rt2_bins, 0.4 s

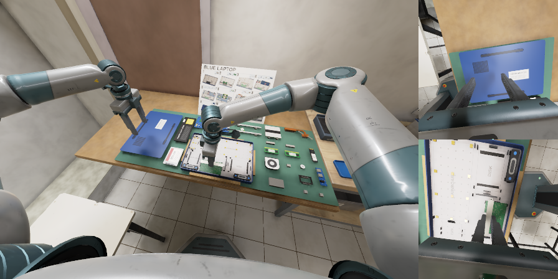R 475 22 39, 0 0 -100, -99 15 0, 15. L 602 385 120, 0 0 -100, 99 -14 0, 76. Base. Camera 134 8 596, 65 5 -76, 8 -100 0

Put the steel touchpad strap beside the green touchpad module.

0 128 128 128 128 128 128 217 128 128 128 128 128 128 103 128 128 128
